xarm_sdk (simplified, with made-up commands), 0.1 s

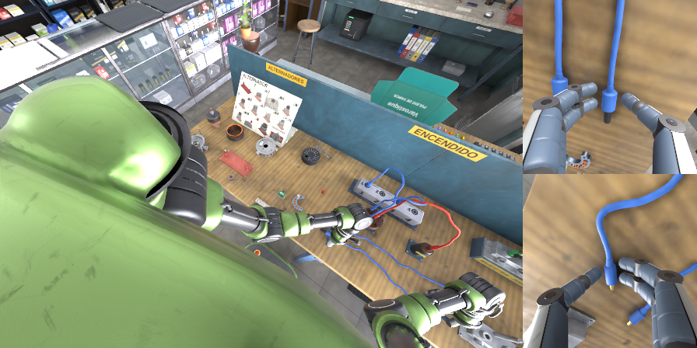R 406 -587 17, 2 -3 -100, 70 71 0, 23, tips 0 -20 144, 12 20 145, -12 20 146. L 400 -133 21, 15 5 -99, -98 -10 -16, 32, tips 0 24 145, 12 -25 146, -12 -24 146. Base. Camera 85 37 887, 38 29 -88, 61 -79 0
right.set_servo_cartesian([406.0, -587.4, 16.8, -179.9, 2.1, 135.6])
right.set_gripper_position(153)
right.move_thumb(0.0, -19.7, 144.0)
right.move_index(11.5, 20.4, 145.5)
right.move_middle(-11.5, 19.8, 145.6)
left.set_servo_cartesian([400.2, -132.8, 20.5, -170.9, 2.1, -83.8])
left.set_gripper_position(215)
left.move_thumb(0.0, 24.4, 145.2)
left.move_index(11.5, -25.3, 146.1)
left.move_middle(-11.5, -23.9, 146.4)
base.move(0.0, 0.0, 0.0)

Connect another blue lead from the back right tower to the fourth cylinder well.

right.set_servo_cartesian([405.7, -587.5, 16.4, -180.0, 2.1, 135.6])
right.set_gripper_position(115)
right.move_thumb(0.0, -18.5, 144.1)
right.move_index(11.5, 18.5, 145.1)
right.move_middle(-11.5, 17.9, 145.2)
left.set_servo_cartesian([400.9, -132.2, 17.5, -171.0, 2.2, -83.7])
left.set_gripper_position(116)
left.move_thumb(0.0, 14.3, 142.7)
left.move_index(11.5, -17.7, 144.6)
left.move_middle(-11.5, -16.9, 144.9)
base.move(0.0, 0.1, 0.0)
